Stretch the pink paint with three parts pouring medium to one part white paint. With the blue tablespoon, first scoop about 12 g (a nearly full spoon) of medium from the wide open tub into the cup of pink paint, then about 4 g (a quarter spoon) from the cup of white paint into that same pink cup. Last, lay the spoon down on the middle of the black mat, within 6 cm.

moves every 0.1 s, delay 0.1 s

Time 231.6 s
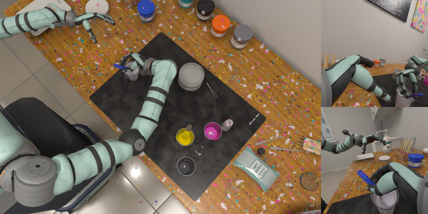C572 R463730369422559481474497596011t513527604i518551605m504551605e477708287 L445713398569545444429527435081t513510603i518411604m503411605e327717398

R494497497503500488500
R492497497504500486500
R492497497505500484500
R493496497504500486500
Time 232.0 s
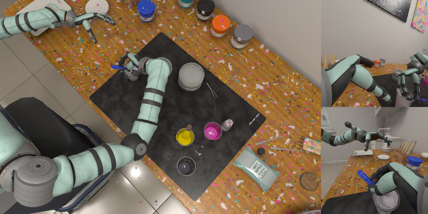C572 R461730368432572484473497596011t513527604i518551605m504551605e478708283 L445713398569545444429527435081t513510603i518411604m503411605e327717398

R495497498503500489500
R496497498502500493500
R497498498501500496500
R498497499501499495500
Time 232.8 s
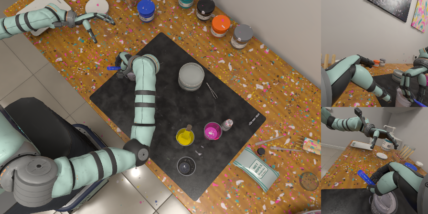C572 R458728367457590490472498596011t513527604i518550605m504551605e481707279 L445713398569545444429527435081t513510603i518411604m503411605e327717398

R497484499502500491500
R498485499501500495500
R499488499
R500492499
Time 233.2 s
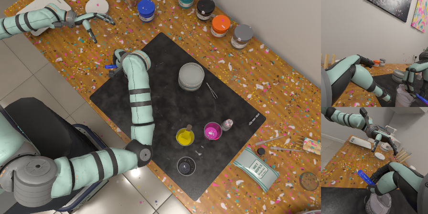C572 R457723367468594492472498596011t513527604i518550605m504551605e483704279 L445713398569545444429527435081t513510603i518411604m503411605e327717398

hold
R500498499500500499500
hold
hold
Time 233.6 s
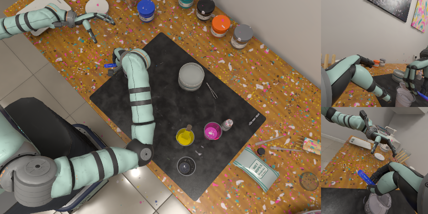C572 R457722367468595492472499596011t513527604i518550605m504551605e483703279 L445713398569545444429527435081t513510603i518411604m503411605e327717398

hold
hold
hold
hold
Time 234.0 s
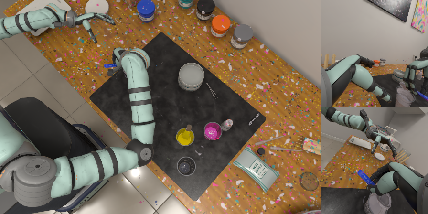C572 R457722367469595492472499596011t513527604i518550605m504551605e483703279 L445713398569545444429527435081t513510603i518411604m503411605e327717398

hold
hold
hold
R503498496501502500500e499504498
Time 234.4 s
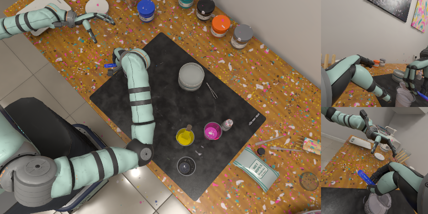C572 R457722367469595492472499596011t513527604i518550605m504551605e483703279 L445713398569545444429527435081t513510603i518411604m503411605e327717398

R508498493501504500500
R516497488500508500500
R523496484500512500500
R530495480500515500500
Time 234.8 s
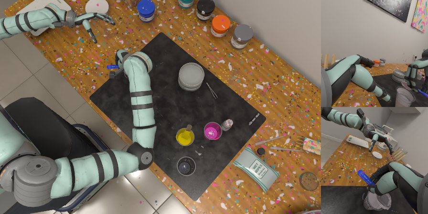C572 R463721364468595496481498598011t513527604i518550605m504551605e485704272 L445713398569545444429527435081t513510603i518411604m503411605e327717399

R534495477500516500500
R536495477500517500500
R537495477500517500500e504498473
R537495477500517500500e502498475
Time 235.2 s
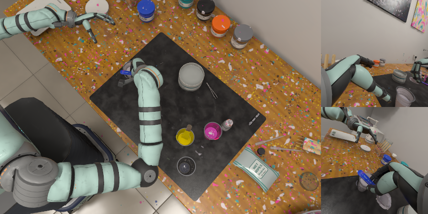C572 R476720356468595503503498600011t513527604i518550605m504551605e487702262 L445713398569545444429527435081t513510603i518411604m503411605e327717398

R537495477499517500500
R538495477499517499500
R538495476500518499500
R538495476500518500500
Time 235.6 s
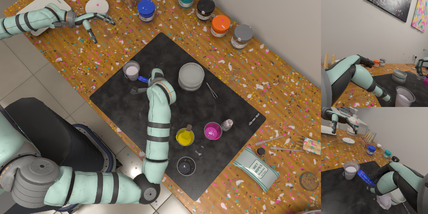C572 R495718345470595512532498595011t513527604i518550605m504551605e489699247 L445713398569545444429527435081t513510603i518411604m503411605e327717399

R538495477500517500500
R539495477500517499500e499495485
R540495476500517499500e499496487
R539497476500517500500e500495490
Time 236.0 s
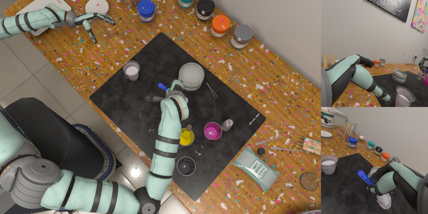C572 R511717337473595519553498585011t513527604i518550605m504551605e489697241 L445713398569545444429527435081t513510603i518411604m503411605e327717398

R538499477500517500500e500496491
R538503477499517499500e499498492
R536507477499516499500
R532510479500514499500
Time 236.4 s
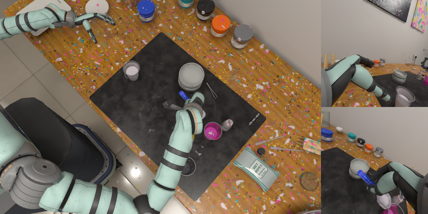C572 R531717325480595525575499566011t513527604i518550605m504551605e488695235 L445713398569545444429527435081t513510603i518411604m503411605e327717399

R527511483500512499500
R519508488500508499500
R511504493500505500500t502517494
R504501496
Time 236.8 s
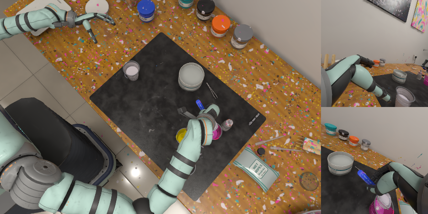C572 R542722319484594528584498554011t513527604i518550605m504551605e487696234 L445713398569545444429527435081t513510603i518411604m503411605e327717399

hold
R499498500500501499500
hold
hold
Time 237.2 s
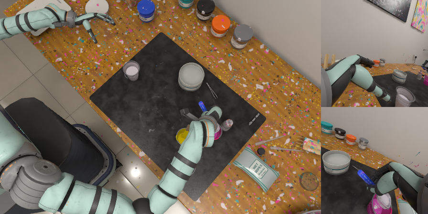C572 R543722318485595529585498552011t513527604i518550605m504551605e487696234 L445713398569545444429527435081t513510603i518411604m503411605e327717399

hold
hold
R498498500
hold
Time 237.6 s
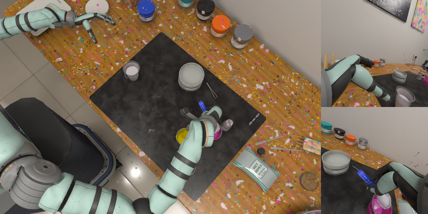C572 R543722318485595529585498552011t513527604i518550605m504551605e487696234 L445713398569545444429527435081t513510603i518411604m503411605e327717399

R498498500
hold
hold
hold
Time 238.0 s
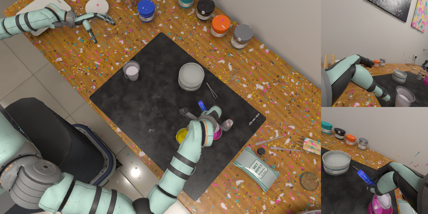C572 R542722319485595529585498552011t513527604i518550605m504551605e487696234 L445713398569545444429527435081t513510603i518411604m503411605e327717399

hold
hold
hold
hold
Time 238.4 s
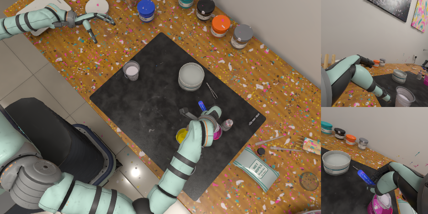C572 R542722319485595529585498552011t513527604i518550605m504551605e487696234 L445713398569545444429527435081t513510603i518411604m503411605e327717399

R499498499501500501500
R500498498504500502500
R501498497507500504500
R501498496510500506500
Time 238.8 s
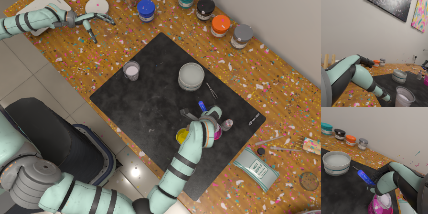C572 R543722318483594531585498552011t513527604i518550605m504551605e487696233 L445713398569545444429527435081t513510603i518411604m503411605e327717399

R501497495514500507500
R501497494515500508500
R502496493516500509500
R503494492516500509500
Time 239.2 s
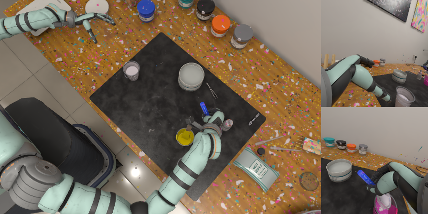C572 R543721317474584548586498552011t513527604i518550605m504551605e485699231 L445713398569545444429527435081t513510603i518411604m503411605e327717399

R504493492516500508500
R504494492516500508500
R503495492516500509500
R503495491516500509500
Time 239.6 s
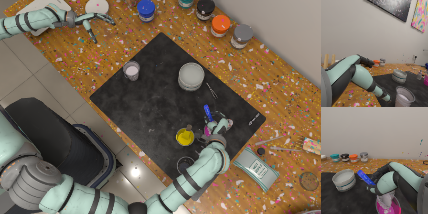C572 R545719314462563568586496551011t513527604i518550605m504551605e482706231 L445713398569545444429527435081t513510603i518411604m503411605e327717399

R503496491516500509500
R503497491515500508500
R504497491515500508500
R504497492514500508500
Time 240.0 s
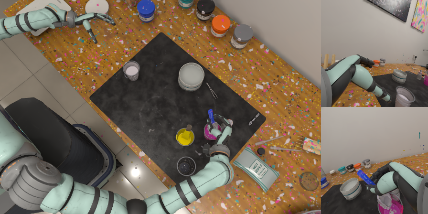C572 R547717310455539580586496550011t513527604i518550605m504551605e480710234 L445713398569545444429527435081t513510603i518411604m503411605e327717399

R502498494511500507500
R501498495508500505500
R500498497505500502500
hold
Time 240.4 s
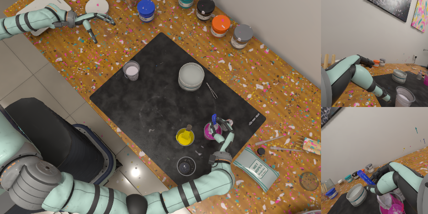C572 R548716308452523585587496550011t513527604i518550605m504551605e479712236 L445713398569545444429527435081t513510603i518411604m503411605e327717399

hold
R498498500500500500500t503517494i499490497
hold
hold
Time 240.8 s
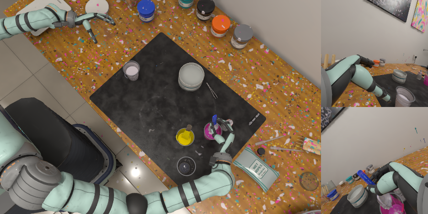C572 R548716308452521585587496549011t513527604i518551605m504551605e479712237 L445713398569545444429527435081t513510603i518411604m503411605e327717399

hold
hold
hold
hold
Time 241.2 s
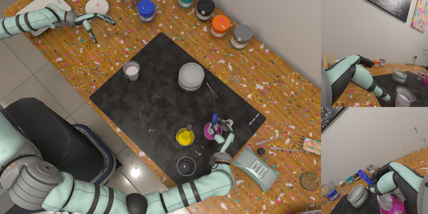C572 R548716308452521585587496549011t514528604i518551606m504551605e479712237 L445713398569545444429527435081t513510603i518411604m503411605e327717399

hold
hold
hold
hold
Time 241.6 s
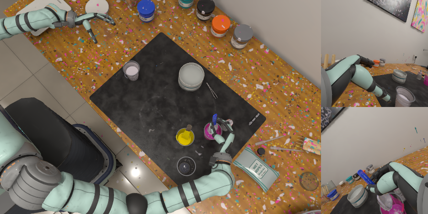C572 R548716308452521585587496549011t514528604i518551606m504551605e479712237 L445713398569545444429527435081t513510603i518411604m503411605e327717399

Rt500517494
hold
hold
hold
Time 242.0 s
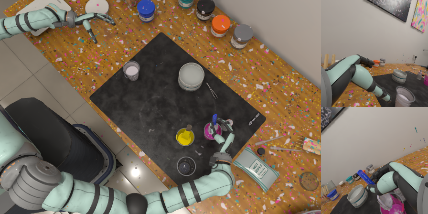C572 R548716308452521585587496549011t513528604i518551606m504551605e479712237 L445713398569545444429527435081t513510603i518411604m503411605e327717399

hold
hold
hold
hold
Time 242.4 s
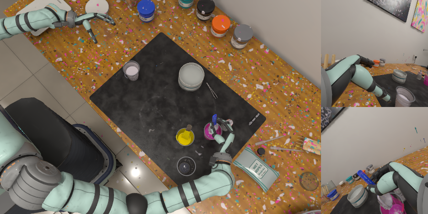C572 R548716308452521585587496549011t513528604i518551606m504551605e479712237 L445713398569545444429527435081t513510603i518411604m503411605e327717399

hold
hold
hold
hold
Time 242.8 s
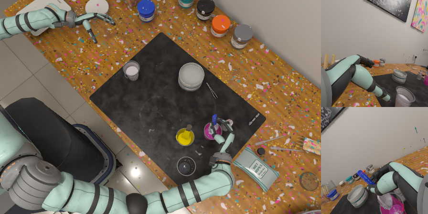C572 R548716308452521585587496549011t513528604i518551606m504551605e479712237 L445713398569545444429527435081t513510603i518411604m503411605e327717399

hold
hold
hold
hold
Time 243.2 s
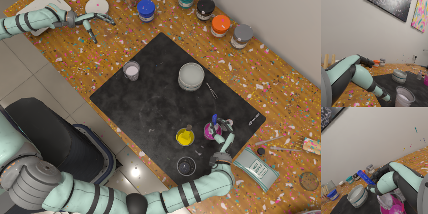C572 R548716308452521585587496549011t513528604i518551606m504551605e479712237 L445713398569545444429527435081t513510603i518411604m503411605e327717399

hold
R498497501498500499500
R498497502496500498500
R497496504493500496500
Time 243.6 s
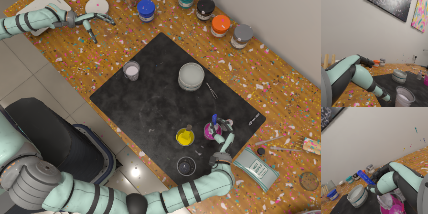C572 R548716308453523585587496550011t513528604i518551606m504551605e479712236 L445713398569545444429527435081t513510603i518411604m503411605e327717399

R495494506490500494500
R493494508487500492500
R493494508485500491500
R493495509484500491500
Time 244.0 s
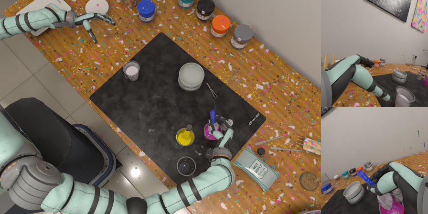C572 R547715310455539581586496550011t513528604i518551606m504551605e480709233 L445713398569545444429527435081t513510603i518411604m503411605e327717399

R492495510484500491500
R489494512484500491500
R486493514484500491500
R483493516484500491500
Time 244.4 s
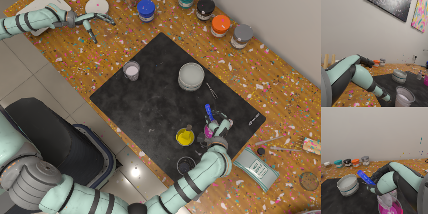C572 R544715315462563568586496551011t513528604i518551606m504551605e482703229 L445713398569545444429527435081t513510603i518411604m503411605e327717399

R480493517484500492500
R479493517485500492500
R479494518485499491500
R479496518484499491500
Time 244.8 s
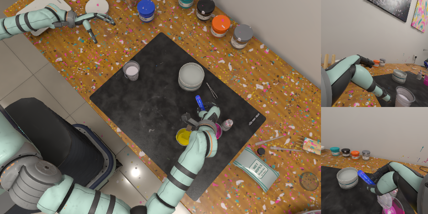C572 R537713321472582551586498551011t513528604i518551606m504551605e486695229 L445713398569545444429527435081t513510603i518411604m503411605e327717399

R479498517484500491500
R480501516484500491500
R480504516484500491500
R480507516484500492500
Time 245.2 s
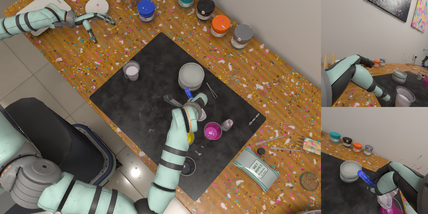C572 R527714329486596526585498552011t513528604i518551606m504551605e491689237 L445713398569545444429527435081t513510603i518411604m503411605e327717399

R481511515484500492500
R482517514485499491500
R483523512486499492500
R486528509489500494500
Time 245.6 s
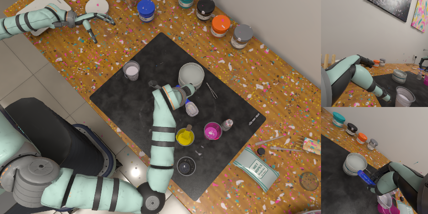C572 R520721335499600503585499553011t513528604i518551606m504551605e492691249 L445713398569545444429527435081t513510603i518411604m503411605e327717399

R490529506492500496500
R494527503496500497500
R497525501t502516495m499494498
R498524500499500500500
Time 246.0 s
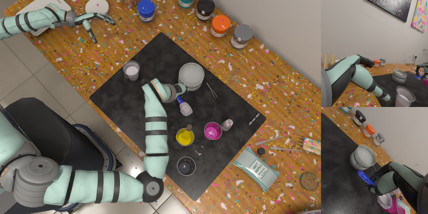C572 R517734337505600493585500553011t513528604i518551606m504551605e490697253 L445713398569545444429527435081t513510603i518411604m503411605e327717399

R499523499
R499523499
R499521499
R499519499
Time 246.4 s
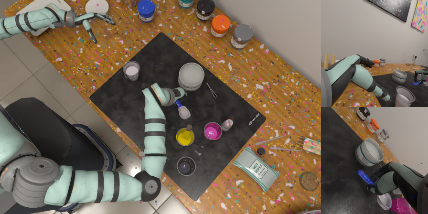C572 R517745337504600492585501553011t513528604i518551606m503551606e488702253 L445713398569545444429527435081t513510603i518411604m503411605e327717399

R499516499
R499511500
R499508500
R500504499
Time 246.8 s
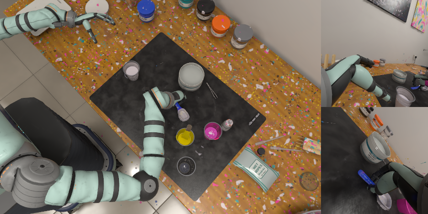C572 R517752337504600492585501553005t513531604i517548605m503549605e487704254 L445713398569545444429527435081t513510603i518411604m503411605e327717399

R500503498t501512495i500491496m501495498
hold
hold
hold
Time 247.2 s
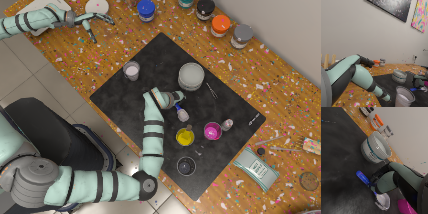C572 R517752338505600492585500553004t514532604i518547604m504549604e487704254 L445713398569545444429528435081t513510603i518411604m503411605e327717399

hold
Rt500512496i499493498m500497499
R499502498t500501499i499503500m499506501
Rt499483502i500519502m499516502
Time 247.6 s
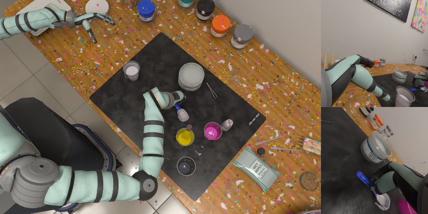C572 R517752338505600492585500552004t514532604i518547605m504549604e487704254 L445713398569545444429528435081t513510603i518411604m503411605e327717399

Rt499473501i500524501m500521501
Rt499470501i500527500m500518500
Rt499478498i500514499m500512499
Rt500493499i500505499
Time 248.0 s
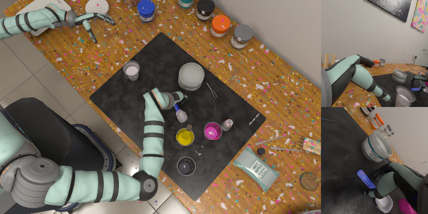C572 R517753337504600492585501553052t513507605i518572605m503570605e487705254 L445713398569545444429527435081t513510603i518411604m503411605e327717399

Rt501500500m500503500
Rt500503500
Rt500502500
R500497500t500501500
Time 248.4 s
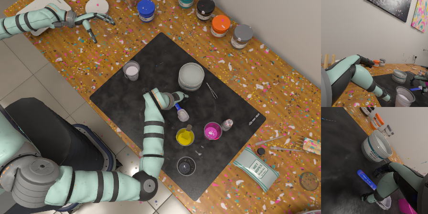C572 R517753337505600492585500553058t513504604i518574605m503574605e487705254 L445713398569545444429528435081t513510603i518411604m503411605e327717399

R499494500
R499491499
R499484499
R498477498
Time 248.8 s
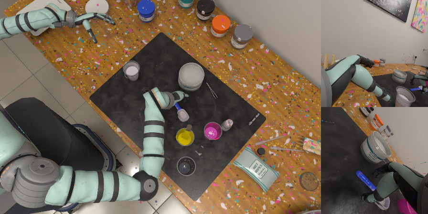C572 R517750337505600492585500553057t513504604i518574605m503574605e487703253 L445713398569545444429527435081t513510603i518411604m503411605e327717399

R495471496
R492465493
R488461489
R486460486500500500500
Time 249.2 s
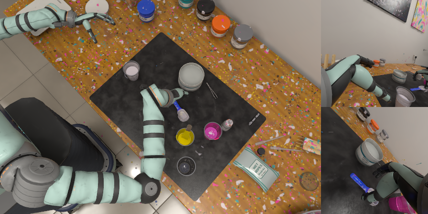C572 R514737335505600492585500553057t513504604i518574605m503574605e490698250 L445713398569545444429527435081t513510603i518411604m503411605e327717399

R485463485
R487468487
R491477491
R494486494
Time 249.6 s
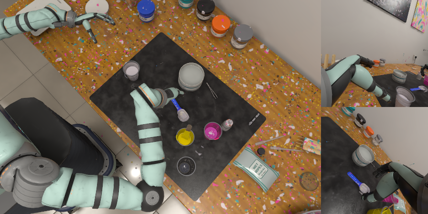C572 R509723330505600493585499553057t513504604i518574605m503574605e492691246 L445713398569545444429528435081t513510603i518411604m503411605e327717399

R496493497
hold
hold
hold
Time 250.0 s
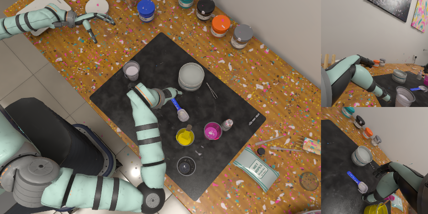C572 R508721329505600492585500553057t513504604i518574605m503574605e492690246 L445713398569545444429527435081t513510603i518411604m503411605e327717399

hold
hold
hold
hold
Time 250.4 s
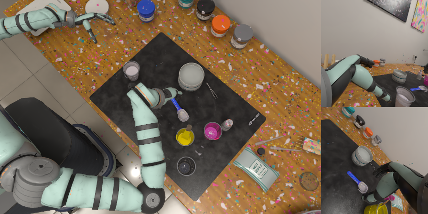C572 R508721329505600492585500553057t513504604i518574605m503574605e492690246 L445713398569545444429527435081t513510603i518411604m503411605e327717399

hold
hold
hold
hold
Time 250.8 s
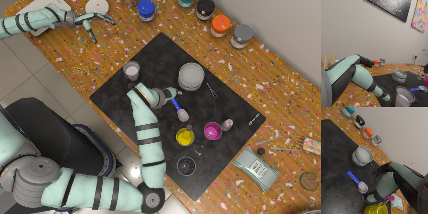C572 R508721329505600492585500553057t513504604i518574605m503574605e492690246 L445713398569545444429527435081t513510603i518411604m503411605e327717399

hold
hold
hold
hold
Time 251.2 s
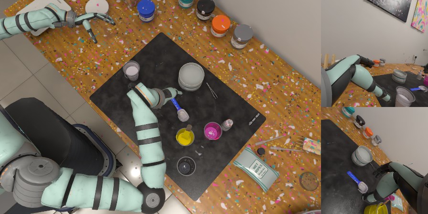C572 R508721329505600492585500553057t513504604i518574605m503574605e492690246 L445713398569545444429527435081t513510603i518411604m503411605e327717399

done
